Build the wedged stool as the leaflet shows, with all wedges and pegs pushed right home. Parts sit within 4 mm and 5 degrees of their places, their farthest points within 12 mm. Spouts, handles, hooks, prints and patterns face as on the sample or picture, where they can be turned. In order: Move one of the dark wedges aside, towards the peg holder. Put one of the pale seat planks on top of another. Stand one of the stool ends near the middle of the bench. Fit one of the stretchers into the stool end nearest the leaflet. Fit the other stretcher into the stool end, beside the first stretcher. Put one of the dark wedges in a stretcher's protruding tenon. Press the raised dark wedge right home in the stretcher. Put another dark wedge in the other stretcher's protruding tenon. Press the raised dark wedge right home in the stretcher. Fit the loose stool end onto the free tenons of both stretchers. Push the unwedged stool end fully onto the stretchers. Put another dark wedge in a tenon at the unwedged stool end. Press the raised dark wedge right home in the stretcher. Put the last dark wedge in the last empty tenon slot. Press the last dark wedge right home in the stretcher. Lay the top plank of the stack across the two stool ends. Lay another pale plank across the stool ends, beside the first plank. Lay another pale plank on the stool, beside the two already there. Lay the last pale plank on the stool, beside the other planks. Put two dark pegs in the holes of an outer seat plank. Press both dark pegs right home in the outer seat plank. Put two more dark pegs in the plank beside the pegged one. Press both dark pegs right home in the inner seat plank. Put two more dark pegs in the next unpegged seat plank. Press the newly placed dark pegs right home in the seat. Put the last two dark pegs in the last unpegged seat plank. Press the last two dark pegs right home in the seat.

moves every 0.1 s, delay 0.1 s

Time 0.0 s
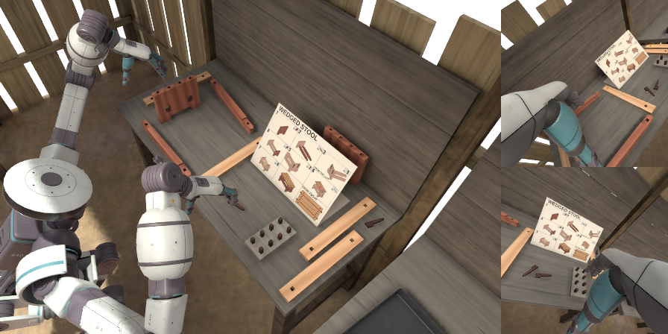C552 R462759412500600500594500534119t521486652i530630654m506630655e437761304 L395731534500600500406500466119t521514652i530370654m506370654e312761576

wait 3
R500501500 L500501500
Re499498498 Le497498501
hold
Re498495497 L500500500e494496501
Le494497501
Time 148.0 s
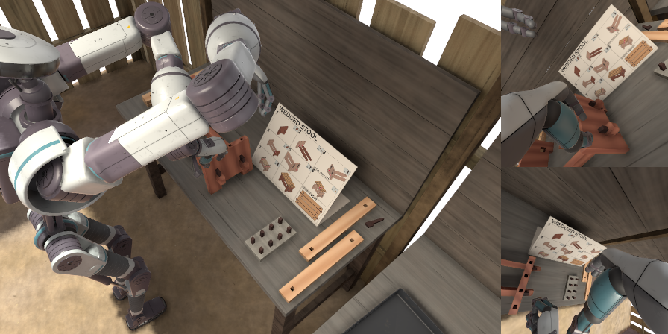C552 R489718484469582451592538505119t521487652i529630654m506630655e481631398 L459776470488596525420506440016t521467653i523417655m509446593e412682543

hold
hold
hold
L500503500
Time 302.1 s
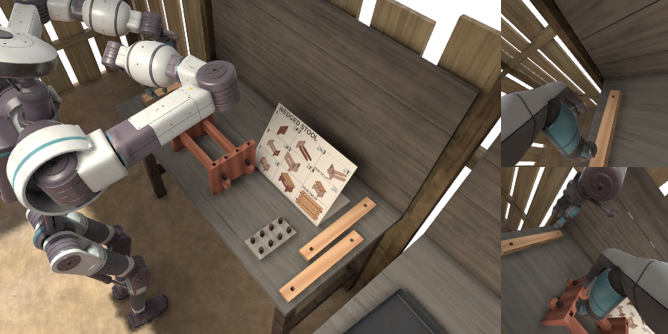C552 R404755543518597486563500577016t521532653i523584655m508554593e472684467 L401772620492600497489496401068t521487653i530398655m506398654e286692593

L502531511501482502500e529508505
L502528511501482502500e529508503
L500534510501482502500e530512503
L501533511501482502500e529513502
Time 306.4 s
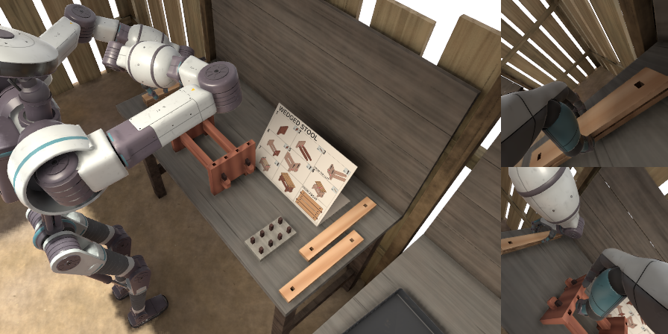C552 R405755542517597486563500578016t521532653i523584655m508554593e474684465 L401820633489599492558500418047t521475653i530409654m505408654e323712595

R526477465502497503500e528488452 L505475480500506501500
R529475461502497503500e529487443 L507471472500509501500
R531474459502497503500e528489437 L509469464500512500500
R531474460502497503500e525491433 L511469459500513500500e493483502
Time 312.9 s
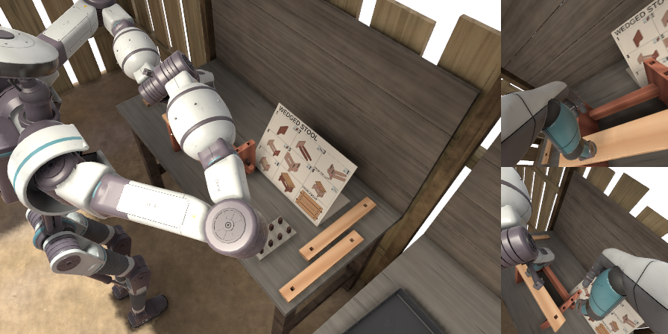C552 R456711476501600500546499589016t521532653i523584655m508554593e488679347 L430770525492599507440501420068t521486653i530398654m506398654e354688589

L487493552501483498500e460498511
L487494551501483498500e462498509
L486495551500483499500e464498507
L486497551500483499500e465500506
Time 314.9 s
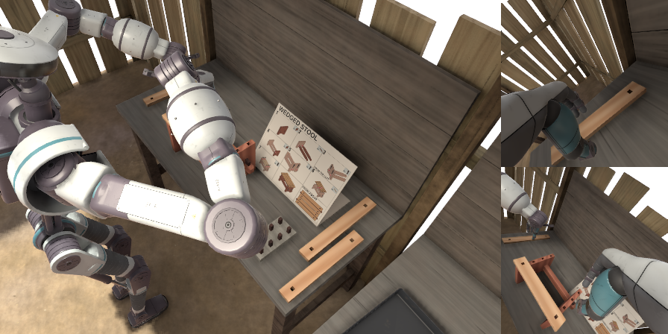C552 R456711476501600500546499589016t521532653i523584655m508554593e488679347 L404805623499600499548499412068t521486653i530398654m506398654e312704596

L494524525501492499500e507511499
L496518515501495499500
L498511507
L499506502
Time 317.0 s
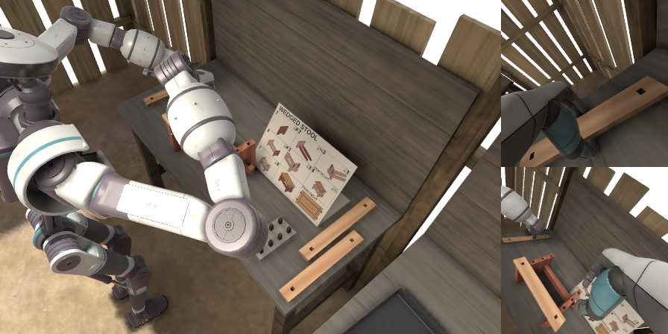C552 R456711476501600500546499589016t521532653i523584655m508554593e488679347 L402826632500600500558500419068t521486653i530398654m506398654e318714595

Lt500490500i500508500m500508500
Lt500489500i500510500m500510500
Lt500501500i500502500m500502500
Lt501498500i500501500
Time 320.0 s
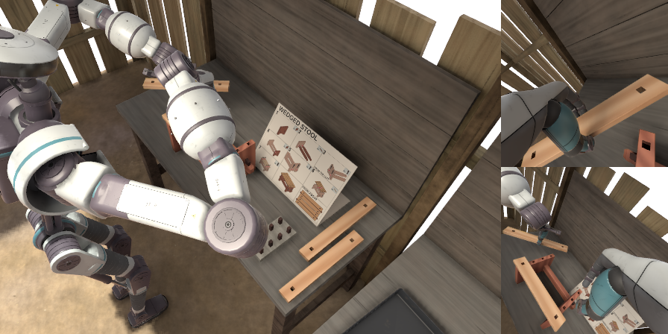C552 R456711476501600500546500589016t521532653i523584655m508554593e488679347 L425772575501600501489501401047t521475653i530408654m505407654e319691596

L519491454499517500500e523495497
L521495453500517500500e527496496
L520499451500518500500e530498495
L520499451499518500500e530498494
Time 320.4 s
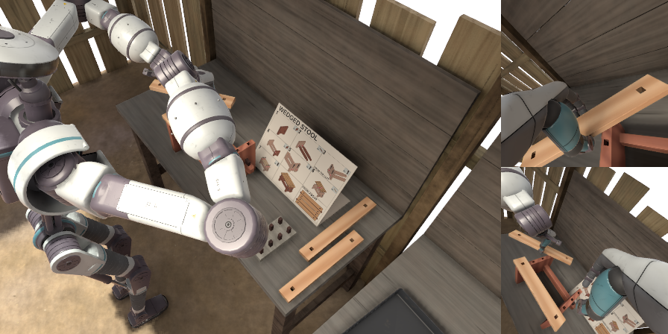C552 R456711476501600500546500589016t521532653i523584655m508554593e488679347 L433769555501600501464501407047t521475653i530408654m505407654e330689595

L520499451499518500500t503479496i499513498m501507498e531499493
L521498451499518500500e532499492
L520500451499518500500e533500491
L520500452500517499500e533500490
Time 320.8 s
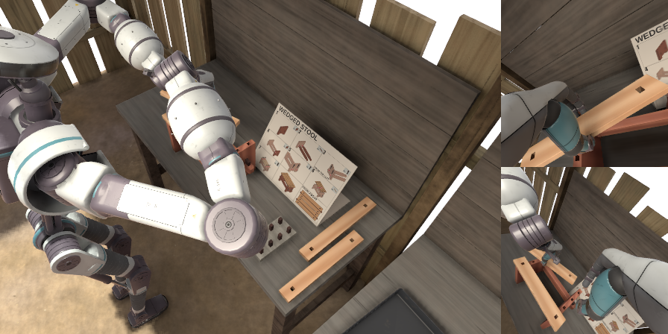C552 R456711476501600500546500589016t521532653i523584655m508554593e488679347 L442769534500600500440500420047t522475653i530408655m506407654e344688592

L518502457500516499500e530501489
L515504464499513500500e525502490
L510508474499509500500e518505493
L506509484499506500500e512506495
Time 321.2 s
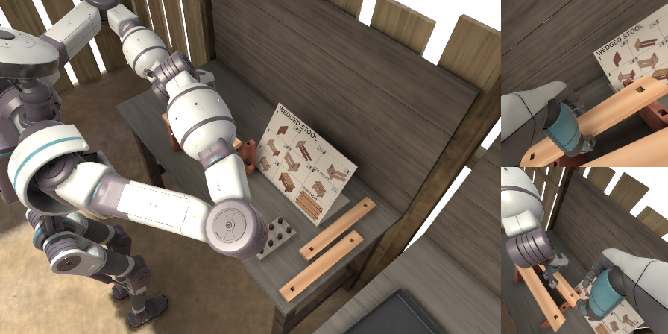C552 R457711475501600500546500589016t521532653i523584655m508554593e488679347 L449770516500600500425500434047t522475653i530408655m506407654e357688588

L503508493e505505498
L501506498e501504500
L500502500500500499500
hold
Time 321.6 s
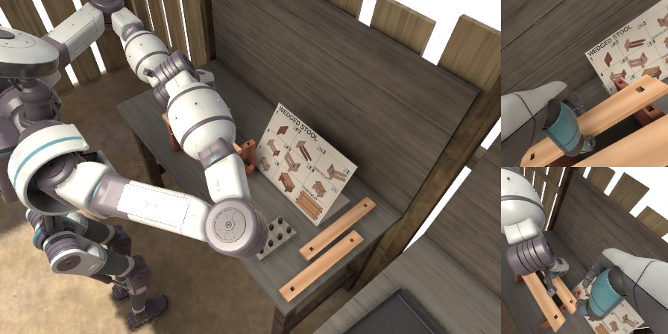C552 R456711476501600500546499589016t521532653i523584655m508554593e488679347 L451774514500600500422500437047t522475653i530408655m506407654e361691586

L500499500t501480496i500514497
hold
hold
L500501500
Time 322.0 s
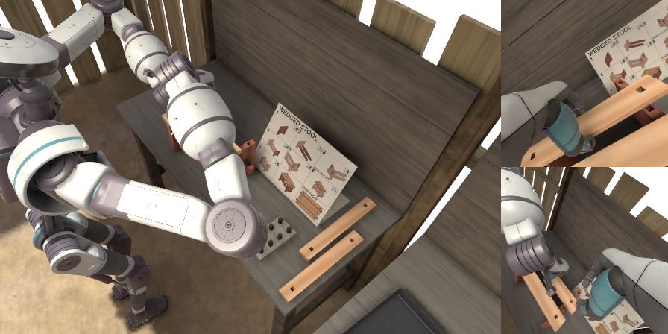C552 R456711476501600500546499589016t521532653i523584655m508554593e488679347 L451774513501600500422500437047t522475653i530408654m506408654e361691586

L500502500500501500500
L500505500
L501508500500501501500
L501510500
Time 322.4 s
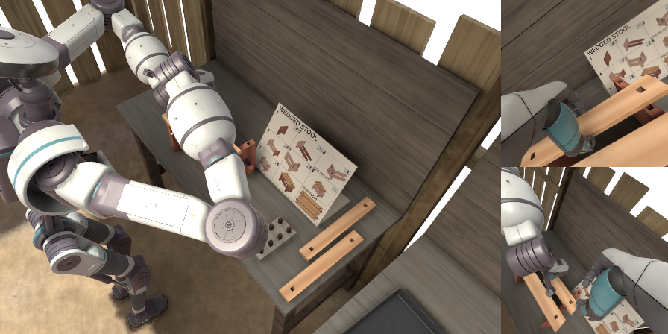C552 R456711476501600500546499589016t521532653i523584655m508554593e488679347 L451776514500600500422500438047t522475653i530408654m506408654e360692586

L501510501
L500508501500501500500
L500507500
L499505500500500500500
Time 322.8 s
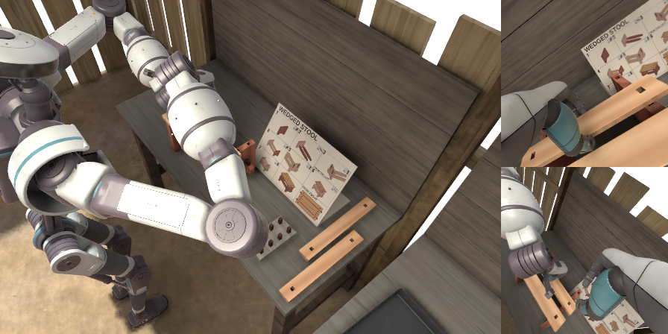C552 R457711476501600500546499589016t521532653i523584655m508554593e488679347 L451780514500600500421500439047t522475653i530408654m506408654e361695586

L500504500t500485497i499510498m500505498e501499500
L501501501t500495500i500503500m500502500
Lt500501500i500499500m500499500
L501500501
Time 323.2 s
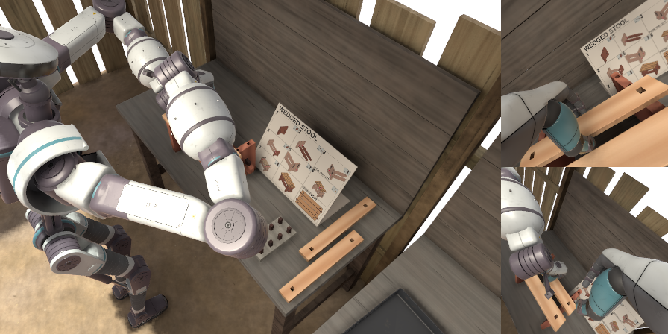C552 R456711475501600500546499589016t521532653i523584655m508554593e488679347 L451781514500600500421500439048t522476653i530408655m506407654e361695586

Li500499500m500499500
Lt501500500i500499500m500499500
L500500500t500502500i500497500m500497500
hold
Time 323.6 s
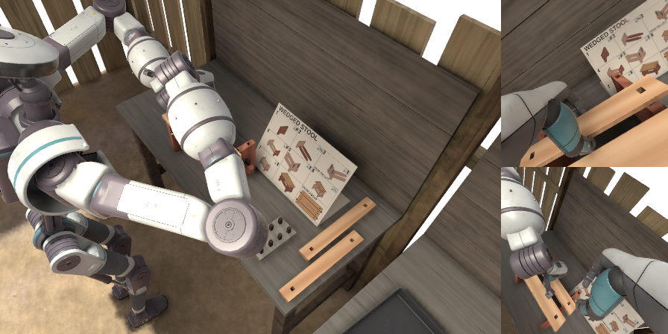C552 R456711476501600500546499589016t521532653i523584655m508554593e488679347 L451781514500600500421499439051t522477653i530406655m506406654e361695586

L501499501498500502500i500499500m500499500
L502498502496500505500t500501500m500501500
L504497503494499509500
L505496504491499511500
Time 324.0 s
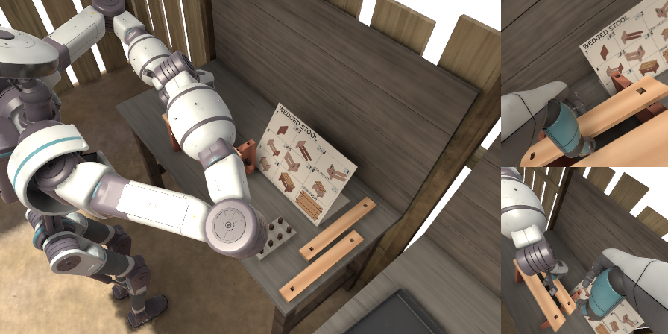C552 R456711476501600500546499589016t521532653i523584655m508554593e488679347 L452780514495600496421493439055t522479653i530404655m506404654e361694586

L505494503489499513500e500492500
L504494503490499513500t499500500e502493499
L502495500492500509500e502496499
L498498497494500506500
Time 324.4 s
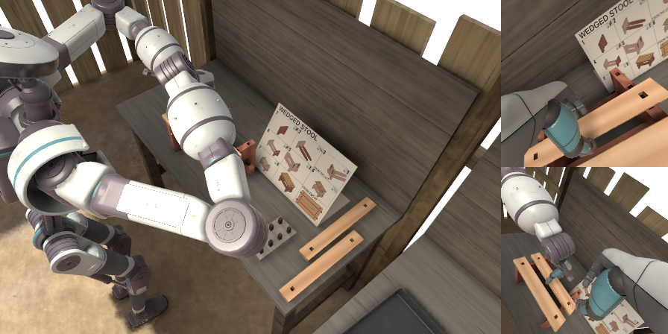C552 R456711476501600500546499589016t521532653i523584655m508554593e488679347 L453778515477596482425471440055t521480653i530404655m506405654e361692586

L494499496
L492499495
L491500494
L491500493
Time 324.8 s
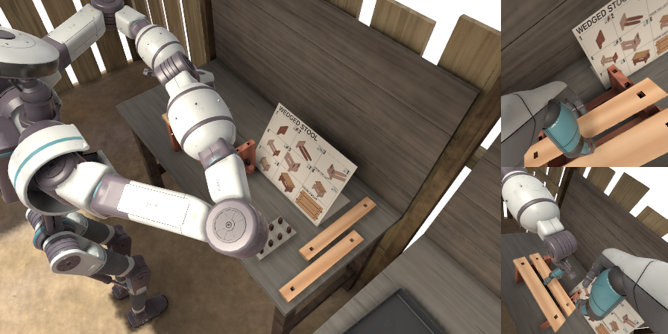C552 R456711476501600500546499589016t521532653i523584655m508554593e488679347 L450777513474594478427466441055t521480653i530404655m506404654e361692586

L494500494
L497500497
L499500498
hold
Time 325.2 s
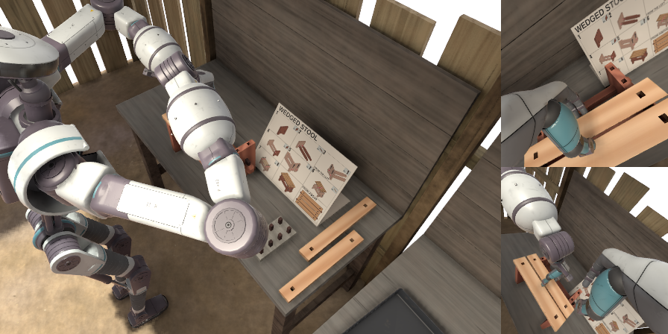C552 R456711476501600500546499589016t521532653i523584655m508554593e488679347 L448777511474594478427466441055t521480653i530404655m506404654e360692586

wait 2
Rt500499501i500502500m500500501
Rt500489502i500513502m500501511
Rt500473503i500529502m498518542
Rt500462500i504537499m497545556
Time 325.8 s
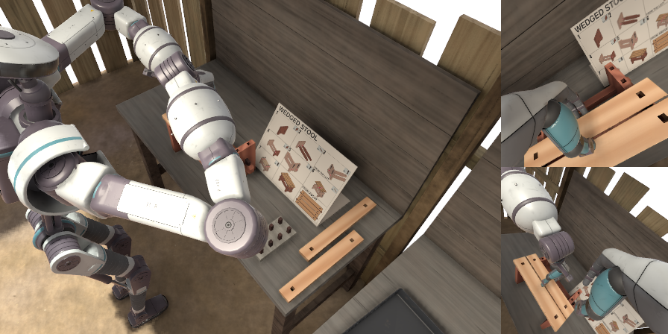C552 R456711476501600500546499589028t521525655i523593657m508554602e488679347 L448777511474594478427466441055t521480653i530404655m506404654e361692586

Rt500466496i507530496m498570543
Rm500549517
Rm500529501
Rm500512499
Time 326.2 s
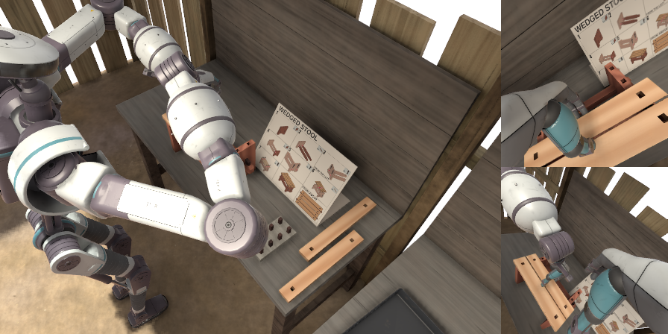C552 R456711476501600500546499589117t521488652i529629654m506621655e488679347 L448777511474594478427466441055t521480653i530404655m506404654e361692586

hold
hold
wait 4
Rt500503501m500499500
R504504497500502500500t500509502i500496501m500496500 L500498501
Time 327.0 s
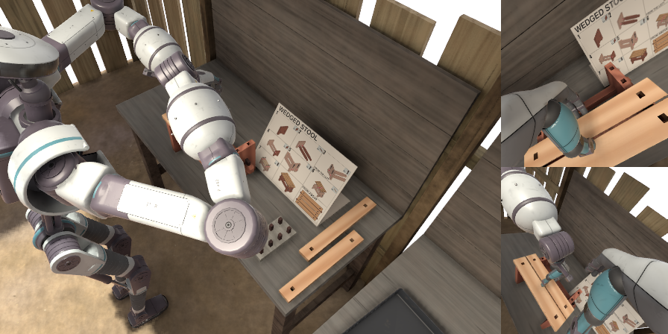C552 R456711476501600500546499589119t521486652i530630654m506630654e488679347 L448777511474594478427466441055t521480653i530404655m506405654e361692586

R508508493500504500500t500512501i500493501m500492500 L501495502
R515515487500508500500t500513501i500491501m500490501 L503488502
R522521482500512500500t500511500i500491500m500489500 L504480502501501500500e499487500
R529527476500516500500t500510500i500490500m500489500 L503471501502504498500e497481500
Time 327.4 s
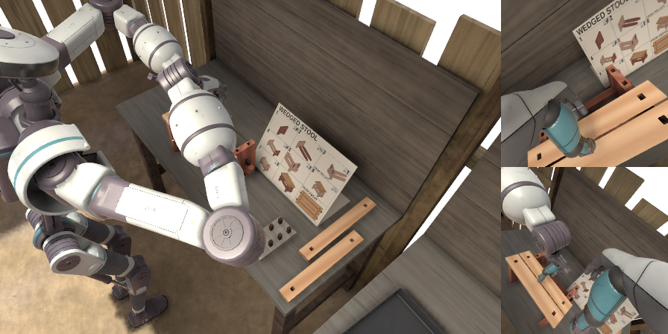C552 R461715472500600500554500584099t521500653i529620655m506620655e487681344 L449774512474594478426466442055t521480653i530404655m506405654e360691586

R532530473500518500500t500510500i500490500m500490500 L502463500502506496500e493478501
R533532472500518500500t500505500i500490500m500490500 L500458500503508495500e489478503
R533533472500518500500t500503500i500490500m500495500 L500456501503510493500e486478503
R534533472500519499500t500502500i500497500m500495500 L499462500503510493500e485480503
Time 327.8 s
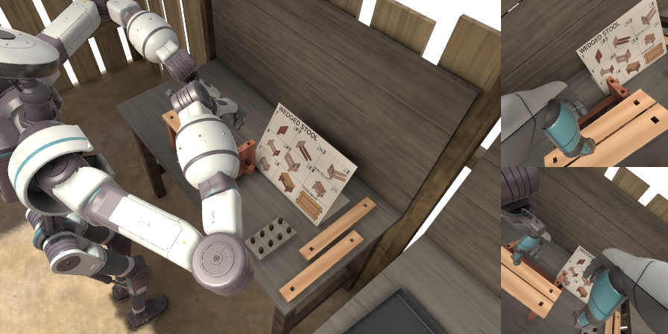C552 R475729460500600500573500568076t521510653i529607655m506607654e481688331 L450758512478596484419473448055t521480653i530404655m506405654e357682587

R534532472500519499500t500503500i501497500m500496500 L499469499503508494500
R535532472500519499500i500498500m500499500 L500478499502506496500
R535533472499519499500t501520498i500485499m500494499 L501487500501504498500
R535533472499519499500t500501500i500499500m500499500 L501494500
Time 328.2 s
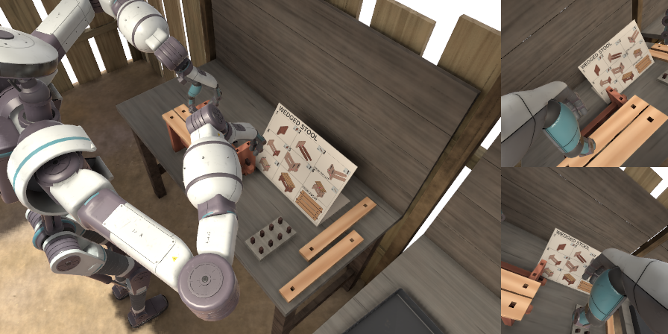C552 R490742448500600501589500545068t521514653i530602655m506603654e474693321 L450746512485598490412482457055t521480653i530404655m506405654e352675588

R535533473500519499500
R534533473500518500500i500507500
R534533472500518500500
R534532472500519499500
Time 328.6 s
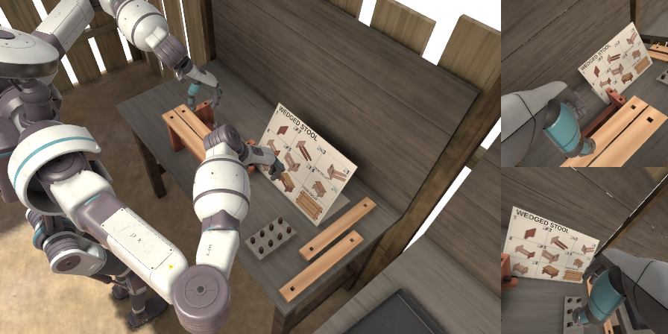C552 R504757436499600500598501519067t521514653i530602655m506602654e470696316 L450745512485598490411482457055t521480653i530404655m506405654e352675588

R535532472499519499500
R535533473499519499500
R535533473500519499500e502503503
R534533473500519499500e503502503
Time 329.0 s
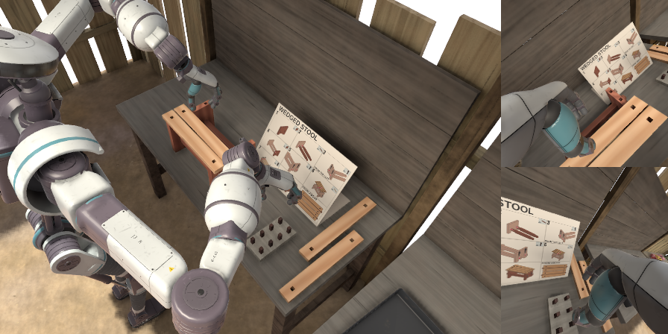C552 R519771424500600500600500491068t521514653i530602655m506602655e469699314 L450745512485598490411482457055t521480653i530404655m506405654e352675588

R534532473500518500500e504504505
R534533473499518500500e506505507
R534532473499519499500
R535532473500519499500
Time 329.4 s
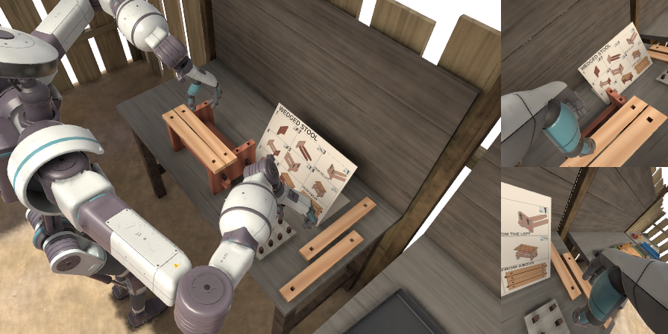C552 R534784412500600500593500464068t521514653i530602655m506602655e470700316 L450745512485598490411482457055t521480653i530404655m506405654e352675588

R535533473500519499500
R534533473500519499500
R534532473500518499500
R533532474500517500500e512507517
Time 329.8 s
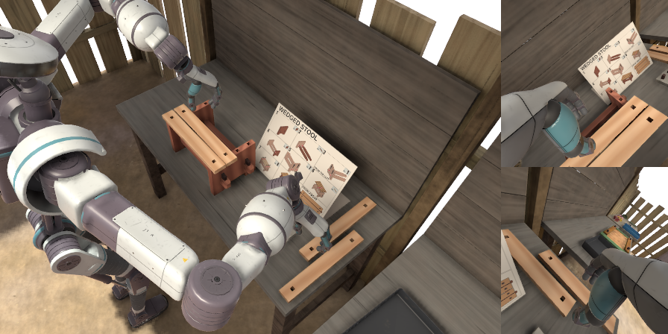C552 R548799400500600500580500440068t521514653i530602655m506602655e474704321 L450745512485598490411482457055t521480653i530404655m506405654e352675588

R530531475499517500500
R525527481499514499500
R518523487499510499500
R510516493500505499500
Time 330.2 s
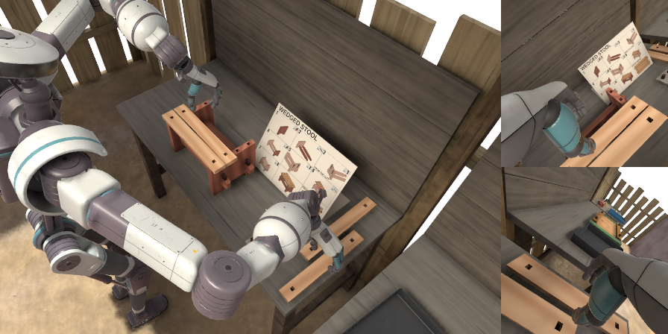C552 R560811390500600500564500423068t521514653i530602655m506602655e478708328 L450745512485598490411482457055t521480653i530404655m506405654e352675588

R505510497500502499500
hold
R500501500 L499500500
hold
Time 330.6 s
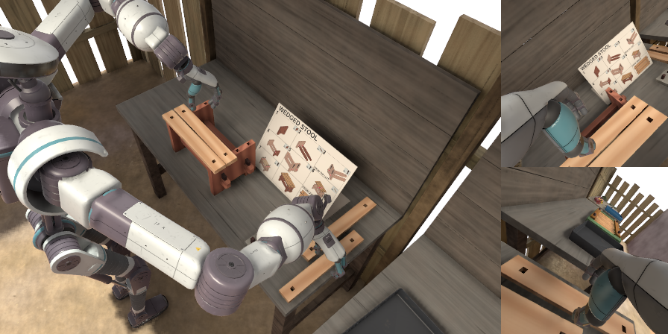C552 R562815389500600500562500421068t521514653i530602655m506602655e480710331 L450745512485598490411482457055t521480653i530404655m506405654e352675588

hold
R501504498
R502508497
R502512496
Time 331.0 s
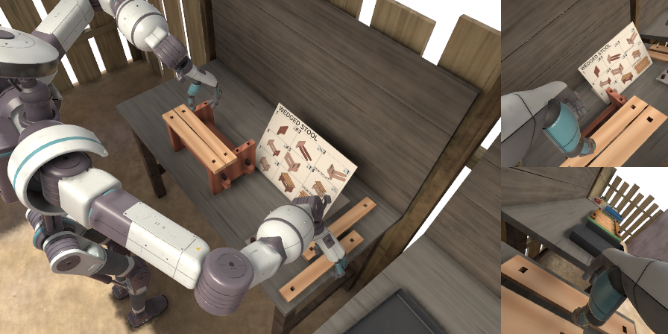C552 R562816388500600499562499421068t521514653i530602655m506602655e480710331 L450745512485598490411482457055t521480653i530404655m506405654e352675588

R502514497
R501513498
R501509499
R503504497
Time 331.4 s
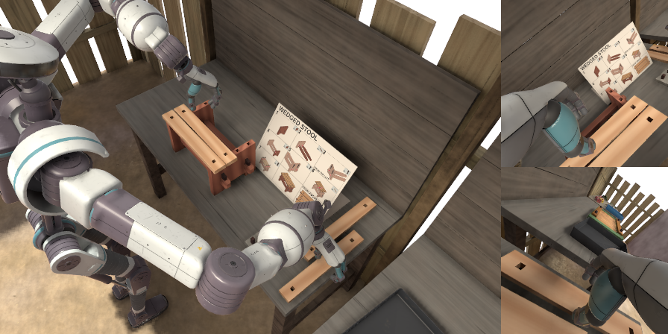C552 R563821387500600500562499421068t521514653i530602655m506602655e480712332 L450745512485598490411482457055t521480653i530404655m506405654e352675588

R504501494
R505502492t501501500
R506501492t501502500
R503498495t501503500
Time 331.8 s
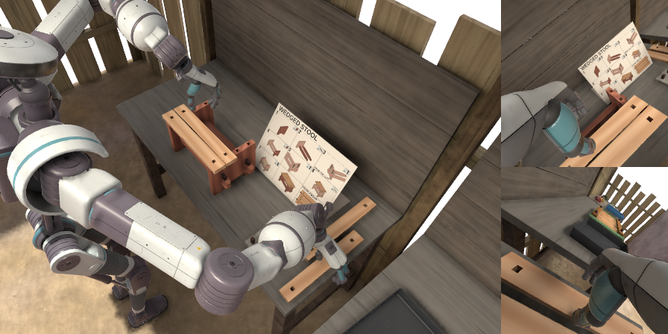C552 R565821385500600500562500421071t521511653i530602655m506602655e480712332 L449745512485598490411482457055t521480653i530404655m506405654e352675588

R501495499
R498496503t501505500e502496502
R496498506t500502500
R496501505t500499500
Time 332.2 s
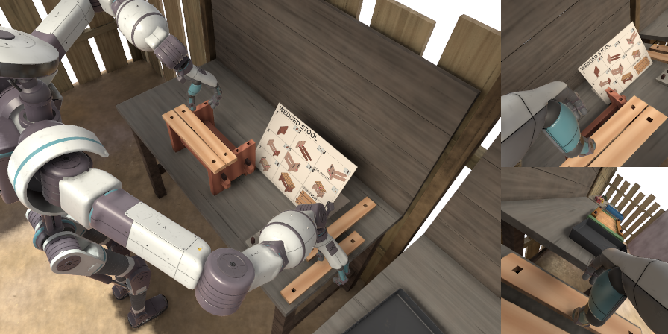C552 R565820385500600500562500421067t522515653i530602655m506602655e480711332 L450745512485598490411482457055t521480653i530404655m506405654e352675588

R498504502
R500506500
R501508499
R500509499
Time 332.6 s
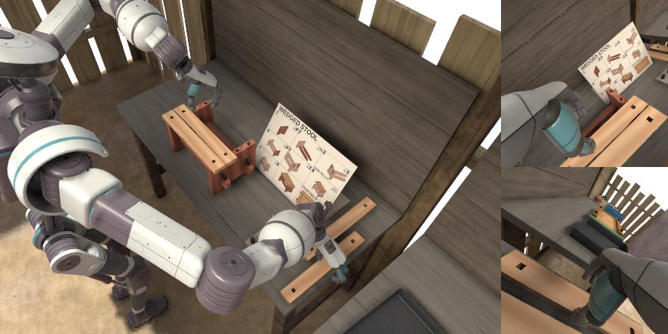C552 R564822386500600500562499421068t522514653i530602655m506602655e480712333 L450745512485598490411482457055t521480653i530404655m506405654e352675588

R499511499
R500512499t500501500
R501508500t500501500i500498500m500498500
R499501503i500495500m500495500
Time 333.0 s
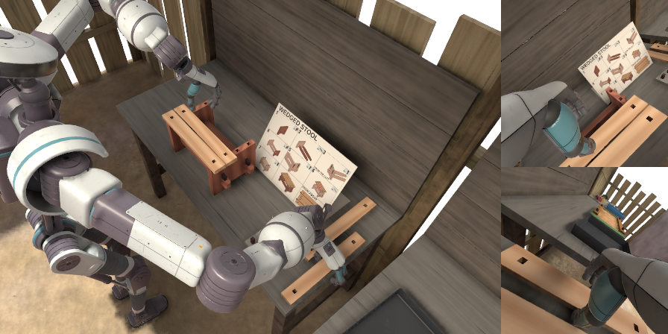C552 R564825386500600500562500421069t521512653i530602655m506602655e481713334 L450745512485598490411482457055t521480653i530404655m506405654e352675588

R496500504i500492500m500492500
R496499503i500490500m500490500
Rt500502500i500499500m500500499
Rt500509500i500498500m500500499
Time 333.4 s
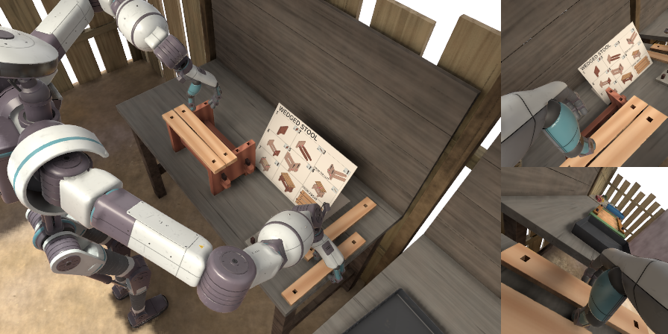C552 R563825387501600500562499421059t521513653i530592655m506592655e481713334 L449745512485598490411482457055t521480653i530404655m506405654e352675588

R501501500t501517499i500493499m500497499
Rt501522497i500487498m500493499
Rt500497500i501500500m500500501
R500498500t500502500i500498500m500501501 L498500503
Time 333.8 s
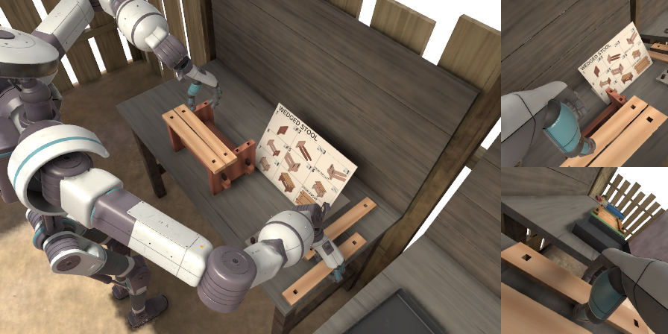C552 R563825387500600500562499421048t522523653i530590654m506591654e481713334 L450745512485598490411482457055t521480653i530404655m506405654e352675588

R500496500t501511499i500493499m500498500 L495500507
R499490501t501521497i499488498m500495499 L488500515
R498481502t501522496i500486497m500494498 L480500525
R495470505500499500500t502522496i500484497m500492498 L473500534e456504512
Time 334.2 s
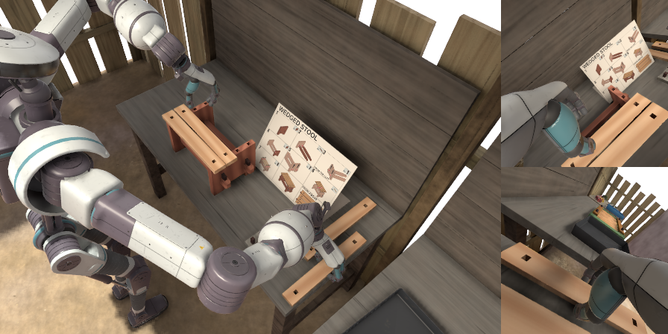C552 R563823388500600500562499421047t521524653i530591655m506592654e481713333 L446745516485598491411482457055t521480653i530404655m506405654e347675589

R492460508500497500500 L468500540e447503512
R490453511500496500500 L466499543e442504510
R488450512500495500500 L465500544e439508508
R487449513500494501500 L467500541e444509504
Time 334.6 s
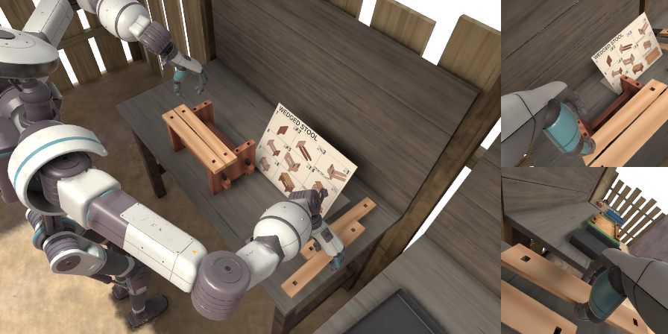C552 R560806391501600500565499424046t521523653i530590655m506591654e478708328 L433745534485598490411482457055t521480653i530404655m506405654e326677594

R487449513500494501500 L472501537e450508502
R487451516500494501500 L479500529e462505500
R485457520500494501500 L486500519
R482466525500492501500 L492500510
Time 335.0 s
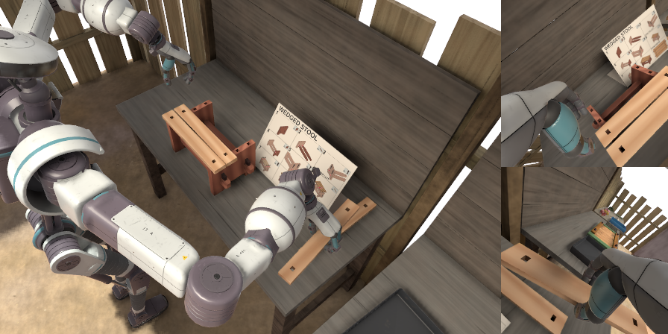C552 R553785398501600500572499430046t521523653i530590655m506591654e475702322 L422745548485598490411482457055t521480653i530404655m506405654e304681595

R478475531500491500500
R474485537500489500500e506496508 L500501501
R472492543500488501500e510496514
R470496545500488501500
